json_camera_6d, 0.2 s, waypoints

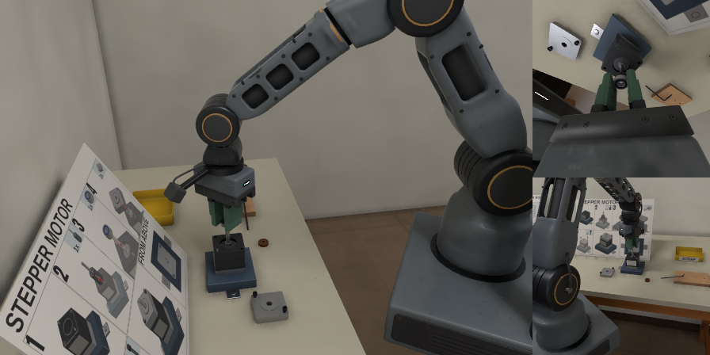R -72 74 788, 1 88 47, -82 -26 51, 20. Base. Camera 560, -1 -88 -47
{"arm": {"position": [-0.072, 0.074, 0.788], "rotation": [-0.572, 0.387, -0.723, -0.820, -0.260, 0.510], "gripper": 0.020}, "base": [0.000, 0.000, 0.000]}

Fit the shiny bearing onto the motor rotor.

{"arm": {"position": [-0.071, 0.080, 0.792], "rotation": [-0.572, 0.388, -0.723, -0.820, -0.259, 0.510], "gripper": 0.000}, "base": [0.000, 0.000, 0.000]}
